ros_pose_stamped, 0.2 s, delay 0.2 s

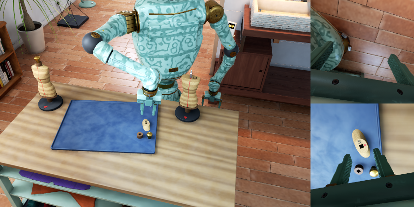R 453 -231 929, -2 -8 -100, 29 95 -8, 44. L 12 358 462, 0 0 -100, 47 88 0, 110. Base. Camera 1453 -478 1862, -73 21 -65, 27 96 0
right_pose: {position: {x: 0.4526, y: -0.2308, z: 0.9287}, orientation: {x: -0.145, y: -0.989, z: 0.041, w: 0.006}}
right_gripper: {position: 0.0438}
left_pose: {position: {x: 0.0119, y: 0.3584, z: 0.4620}, orientation: {x: -0.244, y: -0.970, z: 0.001, w: 0.002}}
left_gripper: {position: 0.1100}
base: {forward: 0.0000, left: 0.0000, turn_left: 0.000}

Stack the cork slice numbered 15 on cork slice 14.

right_pose: {position: {x: 0.4534, y: -0.2397, z: 0.9001}, orientation: {x: -0.060, y: -0.997, z: 0.041, w: 0.000}}
